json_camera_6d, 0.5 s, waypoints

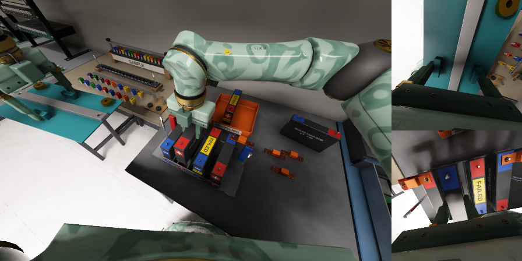R -12 4 401, 0 60 80, 89 37 -28, 34. L -396 -79 366, 0 60 80, 31 -76 57, 99. Base. Head 4 53. Camera 453, 0 -60 -80
{"right": {"position": [-0.012, 0.004, 0.401], "rotation": [0.462, -0.708, 0.533, 0.887, 0.370, -0.277], "gripper": 0.034}, "left": {"position": [-0.396, -0.079, 0.366], "rotation": [-0.951, -0.248, 0.183, 0.309, -0.762, 0.570], "gripper": 0.099}, "base": [0.000, 0.000, 0.000], "head": [0.068, 0.925]}

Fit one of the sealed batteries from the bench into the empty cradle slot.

{"right": {"position": [-0.011, 0.014, 0.412], "rotation": [0.462, -0.709, 0.534, 0.887, 0.370, -0.276], "gripper": 0.023}, "left": {"position": [-0.395, -0.079, 0.364], "rotation": [-0.951, -0.249, 0.183, 0.309, -0.763, 0.568], "gripper": 0.089}, "base": [0.000, 0.000, 0.001], "head": [0.069, 0.925]}
